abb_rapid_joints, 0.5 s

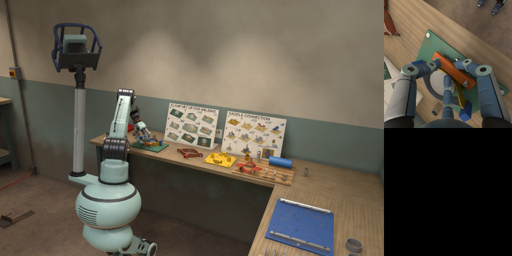R joints -29 41 75 -30 73 -48, 509 174 910, 0 -46 -89, -1 89 -46, 32, tips 0 -25 146, 21 12 146, -20 10 146. Torso joints 239. Base. Camera -1127 -937 1685, 86 39 -32, 42 -91 3
MoveAbsJ [-28.9,41.0,75.1,-30.1,72.5,-47.9], vmax, fine, tool0;
g_MoveTo 31.6;
Set_thumb [0.0,-24.6,146.2];
Set_index [21.2,12.1,146.5];
Set_middle [-19.8,10.4,145.7];
Set_torso [238.6];
Set_base [0.0,0.0,0.0];

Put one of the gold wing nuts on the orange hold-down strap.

MoveAbsJ [-29.2,37.9,73.6,-29.4,76.6,-50.0], vmax, fine, tool0;
g_MoveTo 34.7;
Set_thumb [0.0,-24.5,146.1];
Set_index [22.1,12.7,146.6];
Set_middle [-21.7,12.8,147.0];
Set_base [0.1,-0.1,0.0];
